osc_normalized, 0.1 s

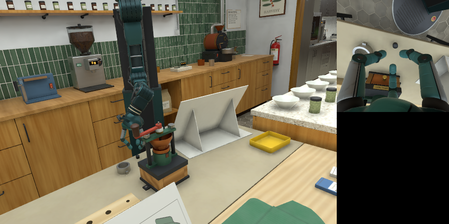R 310 -38 876, 0 0 -100, -30 95 0, 36, tips 0 -26 152, 23 13 152, -23 13 152. Base. Camera 1244 65 1334, -95 6 -32, 9 99 -8

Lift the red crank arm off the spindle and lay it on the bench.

[0.058, 0.019, 0.099, 0.001, 0.005, 0.121, 0.51, 0.000, 0.000, 0.000, 0.000, 0.000, 0.000, 0.000, 0.000, 0.000, 0.000, 0.000, 0.000]
